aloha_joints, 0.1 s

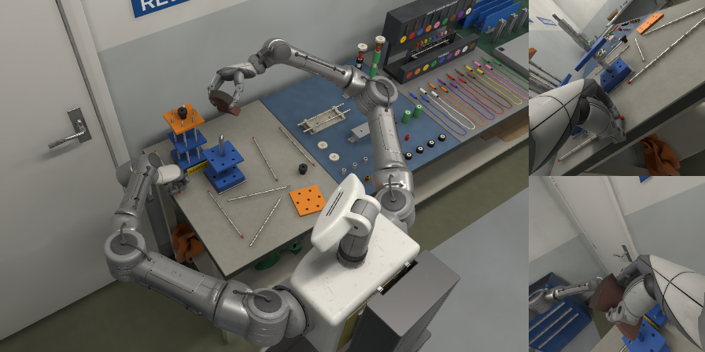R joints 85 62 -52 87 134 -56 35, 676 -91 350, -42 76 -50, 88 48 0, 36, tips 13 20 135, 25 73 136, 7 71 136, -11 74 132. L joints 82 45 -78 74 130 -55 -68, 722 86 10, 8 -15 -99, 12 98 -14, 0, tips 18 -41 122, 19 -58 124, 7 -48 69, -11 -45 62. Torso joints 568. Base. Camera -240 538 1362, 47 -42 -78, -65 -76 1
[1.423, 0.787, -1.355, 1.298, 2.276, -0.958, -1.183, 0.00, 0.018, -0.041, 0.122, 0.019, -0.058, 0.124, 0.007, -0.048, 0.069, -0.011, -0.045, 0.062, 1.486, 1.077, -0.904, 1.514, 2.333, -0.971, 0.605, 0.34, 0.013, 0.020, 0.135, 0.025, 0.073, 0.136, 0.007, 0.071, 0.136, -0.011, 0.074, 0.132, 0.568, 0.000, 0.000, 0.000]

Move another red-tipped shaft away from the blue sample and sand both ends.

[1.424, 0.879, -1.399, 1.503, 2.252, -0.849, -1.095, 0.00, 0.019, -0.052, 0.118, 0.021, -0.048, 0.118, 0.007, -0.048, 0.068, -0.011, -0.046, 0.061, 1.485, 1.076, -0.904, 1.514, 2.333, -0.970, 0.604, 0.20, 0.015, 0.028, 0.135, 0.025, 0.069, 0.135, 0.007, 0.068, 0.135, -0.011, 0.072, 0.131, 0.569, 0.000, 0.000, 0.001]
